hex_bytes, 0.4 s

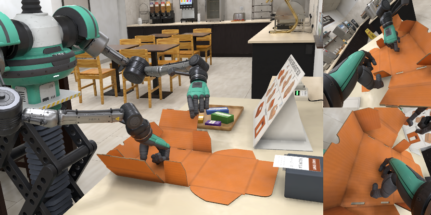R -57 496 998, -7 100 -7, 67 10 74, 26, tips 16 18 106, 17 74 106, 6 44 75, -10 40 66, -21 39 60. L 90 385 1136, -4 97 -22, 15 22 96, 19, tips 16 -23 106, 17 -69 108, 6 -44 75, -10 -40 66, -22 -40 60. Base. Camera 495, -2 28 96, 100 5 0

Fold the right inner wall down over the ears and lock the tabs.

800800800800800800A4380080080080080080080080080080080080080080080064576BA727E48007D3DCB80C7D97FA80A82C7ED8007FF7EC8017F97F28058007F3800800800
